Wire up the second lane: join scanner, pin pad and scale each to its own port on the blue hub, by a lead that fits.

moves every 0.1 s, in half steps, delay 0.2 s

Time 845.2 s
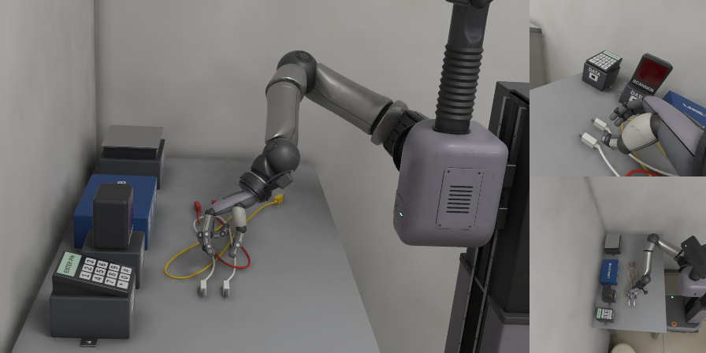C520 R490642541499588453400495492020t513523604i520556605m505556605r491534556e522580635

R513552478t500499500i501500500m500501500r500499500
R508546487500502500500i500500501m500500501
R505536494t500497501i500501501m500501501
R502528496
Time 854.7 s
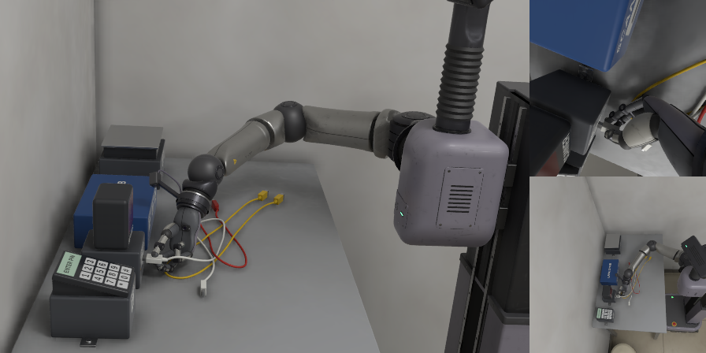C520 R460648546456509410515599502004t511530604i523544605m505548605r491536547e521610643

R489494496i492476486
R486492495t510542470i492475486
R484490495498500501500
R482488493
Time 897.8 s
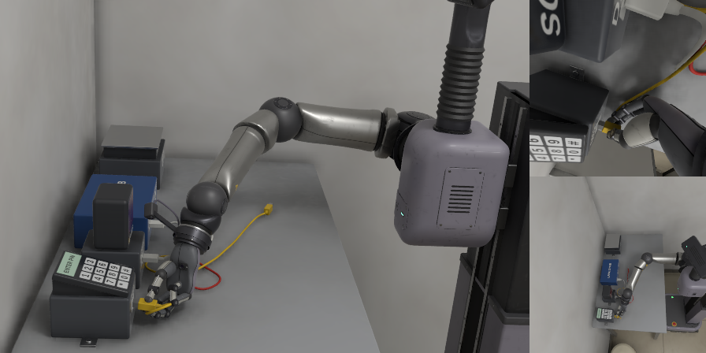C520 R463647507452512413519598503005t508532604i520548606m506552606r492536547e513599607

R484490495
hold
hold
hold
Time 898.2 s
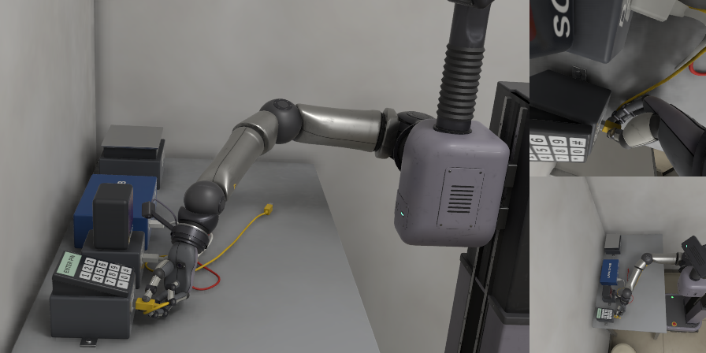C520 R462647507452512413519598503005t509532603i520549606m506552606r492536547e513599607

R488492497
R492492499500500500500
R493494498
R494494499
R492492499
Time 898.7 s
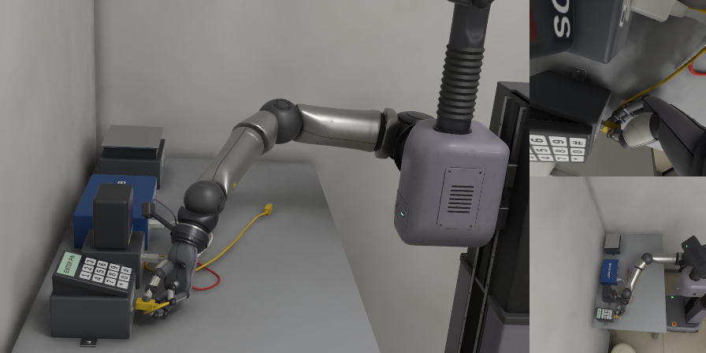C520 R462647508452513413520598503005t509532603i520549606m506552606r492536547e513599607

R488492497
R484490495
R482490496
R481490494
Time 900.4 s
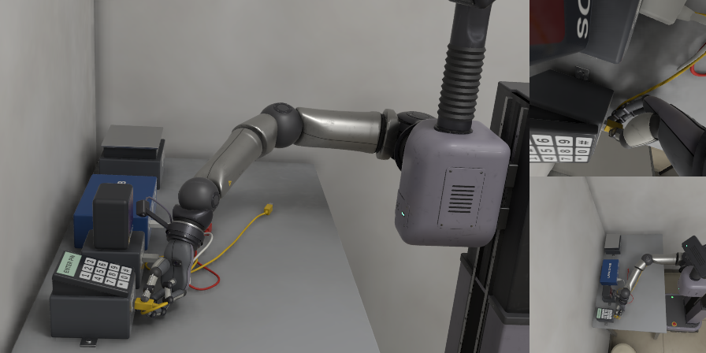C520 R461647507453514413521598505005t507535602i521551607m505554606r492536547e513601606

R490496497
R496500501
R501502502
R504504502
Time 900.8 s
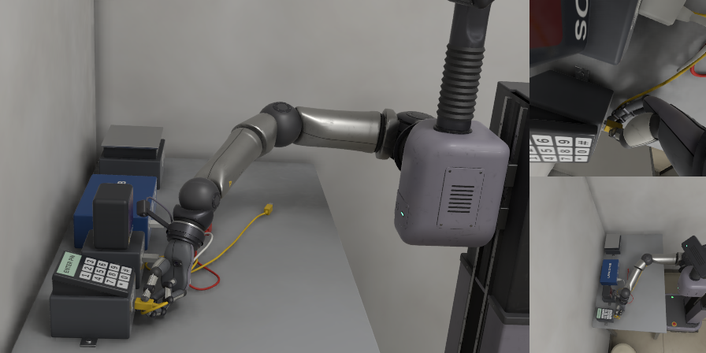C520 R461647508453513413520598504005t507535603i521550607m506554606r492536547e513600606

hold
hold
hold
hold
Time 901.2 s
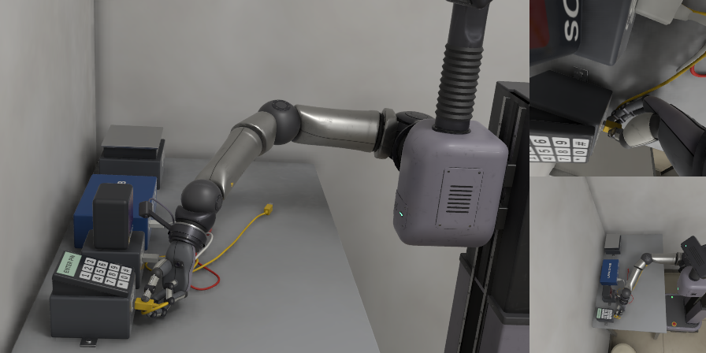C520 R461647508452512413520598503005t508534603i521550606m506553606r492536547e513599607

Rt511538474i494475487m498476486r500500501
Rt508522489i496486493m499485492r500499504
Rt505499500i499500498m499497498r500498507
Rt505491501i500505499m499502499r500499506
Rt505491501i500505499r500499505
R501498502t505492501i500505500
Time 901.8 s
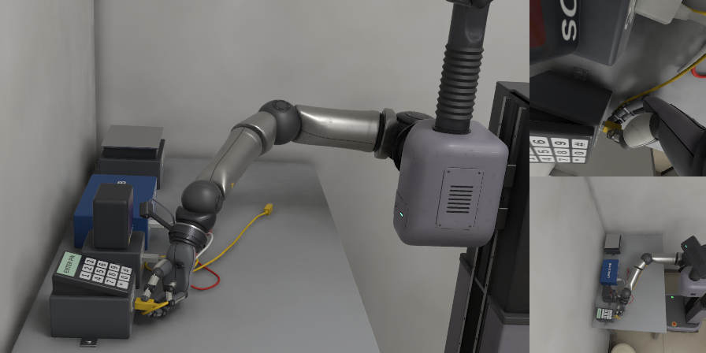C520 R461647508452512413519598503010t509529604i520551605m505553606r492534552e513599607

Rt502496501i500504500r500499502
Rt500499500r500500501
Rt499501500
Rt499502500
hold
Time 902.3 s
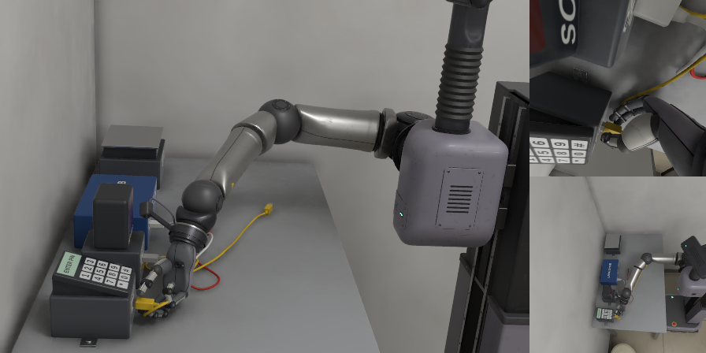C520 R461647508452513413519598504019t513524605i520556605m505555605r492534555e513599607

Ri500501501
hold
Ri500500501m501500500
R502498499500500503500
R503500498502500509500i500499500
R505500496504500519500
R506500495505500526500m500499500
R506500495506500528500i500499500
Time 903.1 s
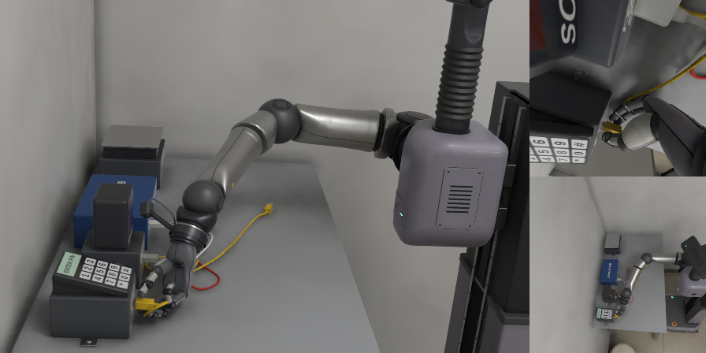C520 R461647508452512413517599504018t513524605i520556606m506555605r492534555e513597607

R505502496503500520500i500499499e507468482
Ri500499499m500501500
hold
Rm499502500
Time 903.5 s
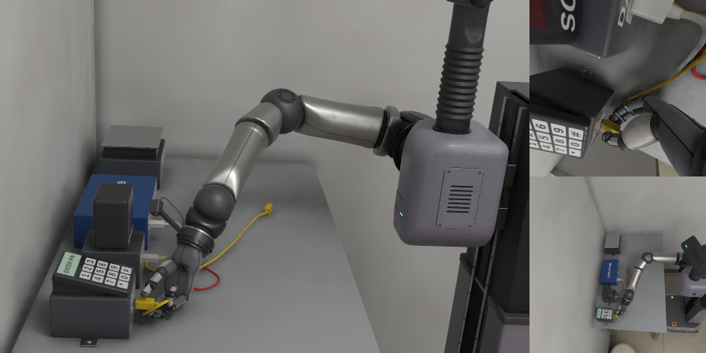C520 R462647508451508413504600507017t513524605i520554606m506553605r492534555e514592605

Rm499503500
hold
Rt500506500i500497501m500501501
R503502498
Rt500506499i500496500m500501500
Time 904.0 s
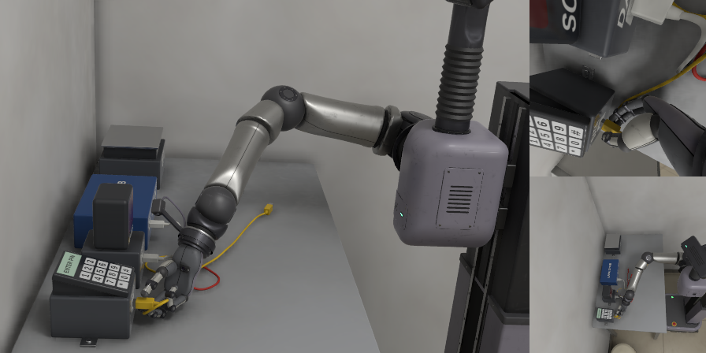C520 R462647508450507413502600507016t513524605i520554605m505553605r492534555e514591604

Rt500506500i500495500m500501500
Rt500508498i499495499m500496499
Rt501515495i499492497m500493498r500500497
Rt502522491i498487495m499489496
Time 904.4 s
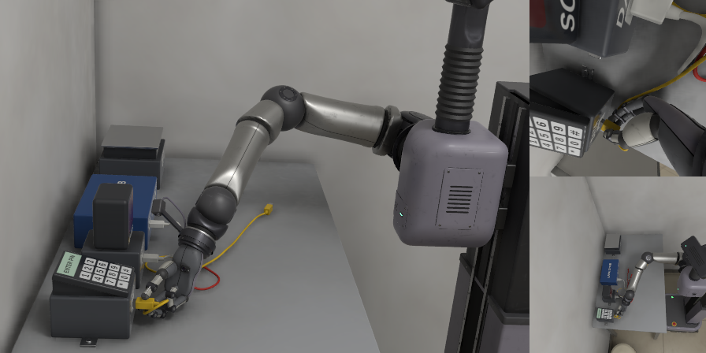C520 R462647508450507413502600507010t513529605i520552606m505552605r492534555e514591604

R503500498t502522491
Rr500500498
Rr500500498
Rr500500498
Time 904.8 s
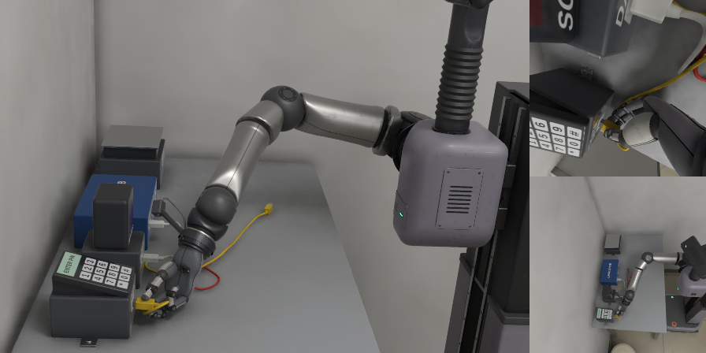C520 R462647508450507413502600507008t513530605i520550606m505550605r492534553e514591604

R502498499t503526488i497486495m500488494r500500498
R500496497t506538476i496479490m500481489r500500498
R498494497t507544468i495475487m499477486r500500498
Rt508544468r500501498
R496496495
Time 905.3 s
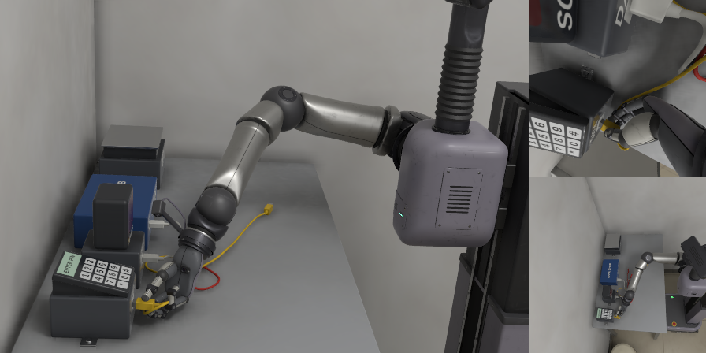C520 R462647508450507413502600507007t512531605i519550606m504550605r492534550e514591604

R495496496i496474486
R492494496
R489494496m498476486r500501499
R486494495
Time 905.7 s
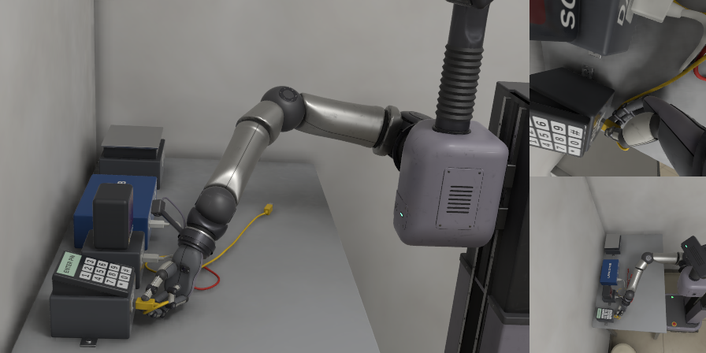C520 R462647507451507413503600507006t513532604i520550606m505550605r492535548e514592604

R484492495
R482492493
hold
hold
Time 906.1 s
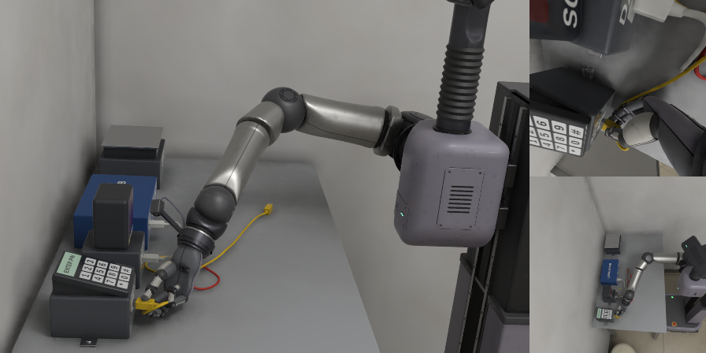C520 R462647507451508413503600507006t512532604i520551606m505551605r492536547e514592604

hold
R484498499496494515500
R488504504495488526500
R491506504494486525500
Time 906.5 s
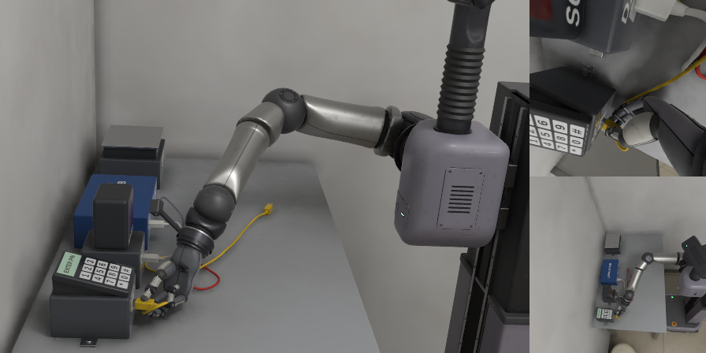C520 R462647507451508413503600507006t512532604i520551606m505551605r492536547e514592604

hold
R490500500
R486498498
R482496496
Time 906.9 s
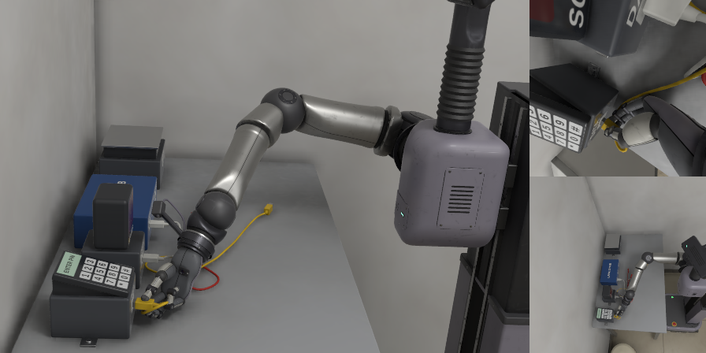C520 R462647507456500410492600504006t514531604i520550606m505549605r492536547e514593605

R479496496
hold
R479496496
hold
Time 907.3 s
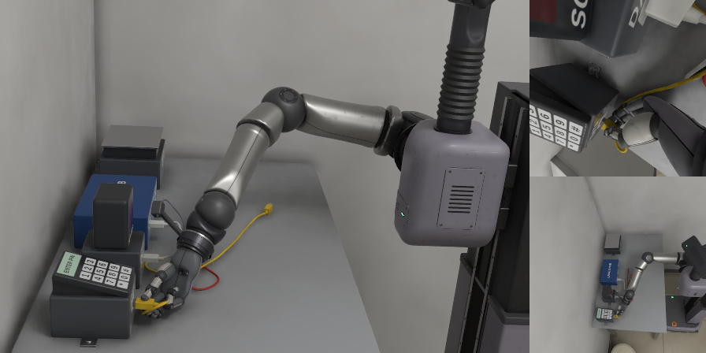C520 R462647507457501410492600505006t514531604i520550606m505549605r492536547e514592604

hold
hold
R478496497499496506500
R473496498499490508500
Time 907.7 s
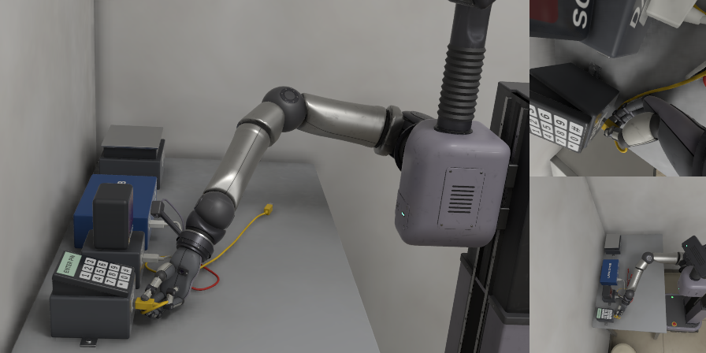C520 R462647507457501410492600505006t513531604i519550606m505549605r492536547e514592604

R469494496
R466494495
R465492494
R462492493
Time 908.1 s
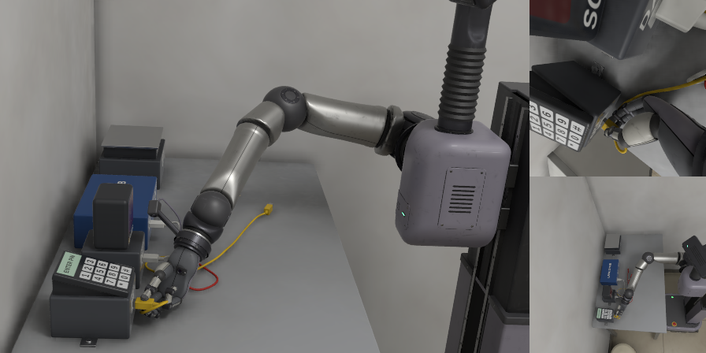C520 R462647508462500408490599505006t513531604i519550606m505549605r492536547e514592604

hold
hold
R477494492
R481496494
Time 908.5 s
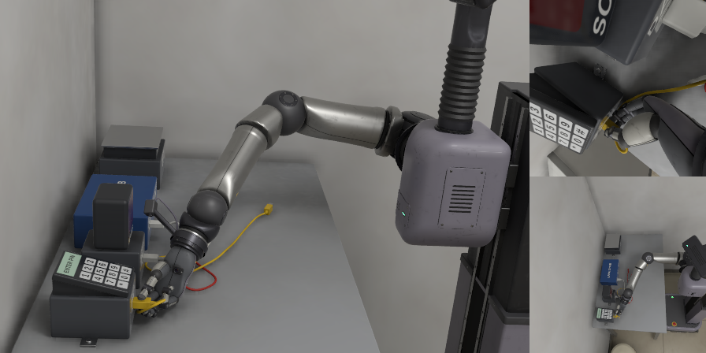C520 R460647508462500407490599505006t513531604i519550606m505549605r492536547e514594605

R488500497e500494497
R496504501e501494504
R501508502e499502508
R504508502e498510514
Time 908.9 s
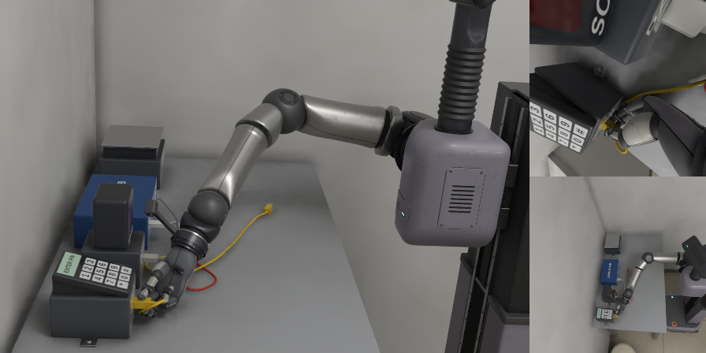C520 R461647508462500408489599504006t514531604i519550606m505549605r492536547e514593605

R504508502e497512510
hold
Rt506545467i495473486
hold
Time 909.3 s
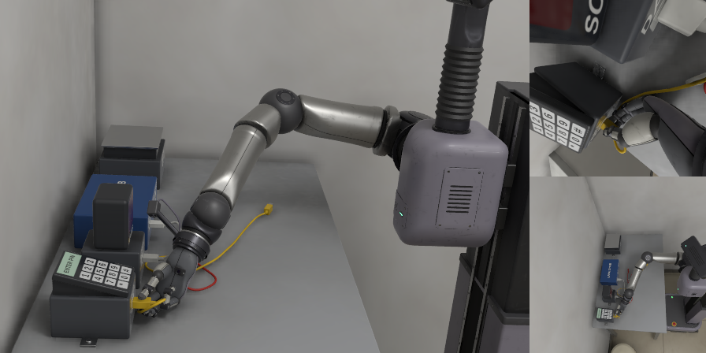C520 R461647508461499408488599504006t515531605i520550606m506548605r492536547e513593606

hold
R500506503t504542471i495476488m498480487
R498506501t501526487i497487494m499491493r500499503
R497504502503500500500t498502498i499500499m499503499r500499504
R498502504507500500500t497493500i500505500m500507500r500497506
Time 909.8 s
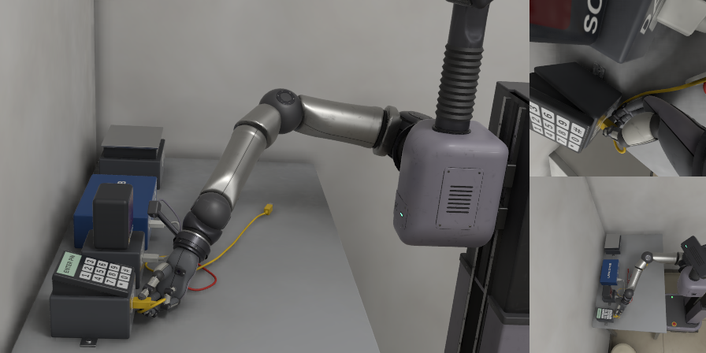C520 R461647508461499408488599504006t515530605i520550606m506548605r492536547e514593606

R501502504513500500500t497493500i501505500m500509500r500498506
R503502508518500501500t497493500i501505500m500509500r500499505e507472482
R508500514527500502500t499496500m499509500
R511500522534502502500t500499500i500503499m499509500
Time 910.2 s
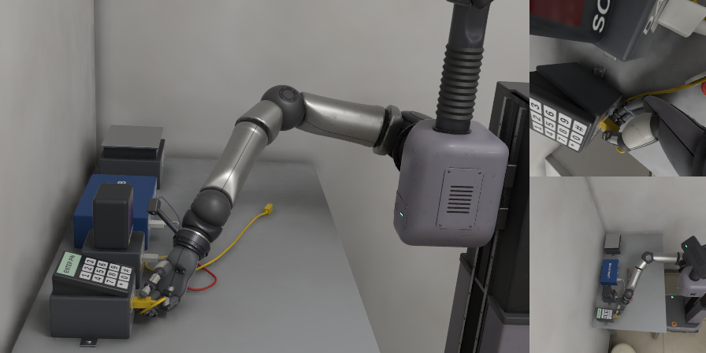C520 R461647508462504408488599510017t513524605i520555606m506551605r492533555e514590604

R516494528540502503500t500501500m499509501
R520490533544500502500i500501500m500508501
R521480532547500502500i500499500m500506501
R523470528545500503500m500502501
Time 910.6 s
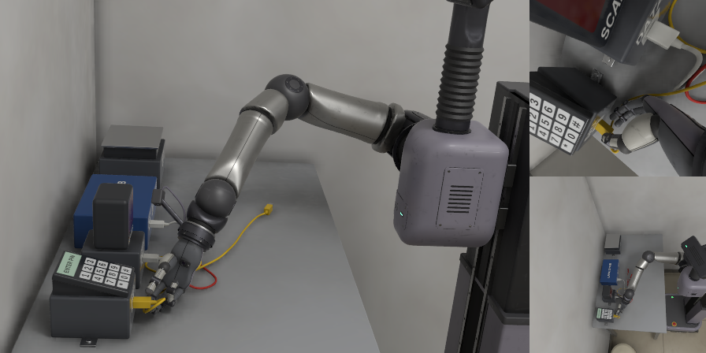C520 R463647511461520410487595527022t513523605i520557605m505557605r492533556e516585603

R518474517534500502500i500498500m501496500
R510484510m501495500
hold
hold
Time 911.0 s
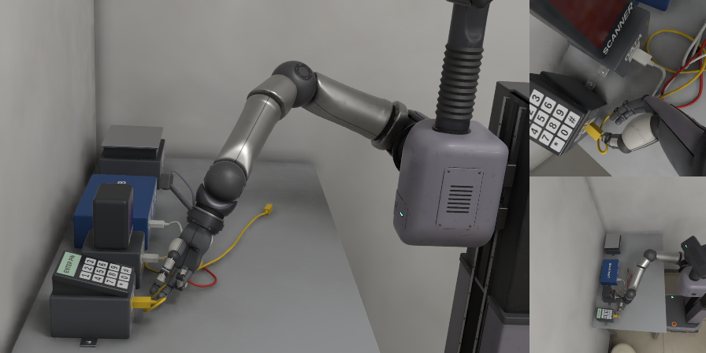C520 R466644516461540417486586548022t512523605i520556605m505559606r492533556e518578601

Rm500499500
hold
R505486506t500498500i500501500m500501500
R509464518
R511438542501502502500
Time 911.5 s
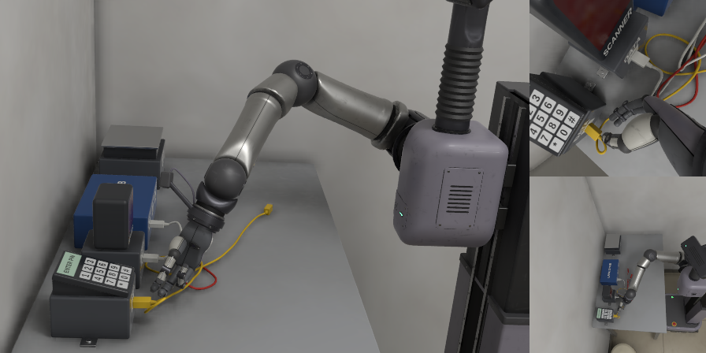C520 R466644516461541418486586549020t512523605i520556605m506556605r492533556e519577601

R510422570504504502500i500501500
R507416592509510506500
R506422608516516508500
R505432616521522512500
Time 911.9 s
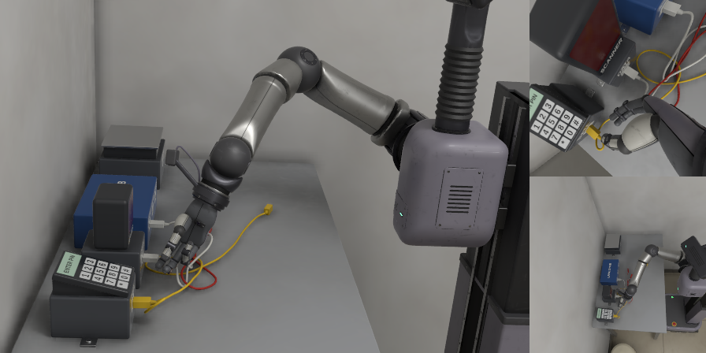C520 R467632526458542419486585551023t512521605i520557605m506557605r492533556e522569610

R503442620524530512500
R503454620527534510500
R504466615526540505500
R505478606527540502500e541460514
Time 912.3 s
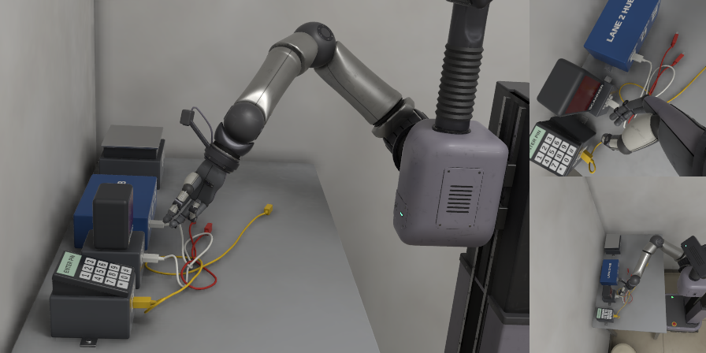C520 R468623543447547430488578562023t512521605i520557605m506557605r492533556e528562618

R506486598526542498500
R506494588525542494500
R505500579526542491500
R506504571525542486500
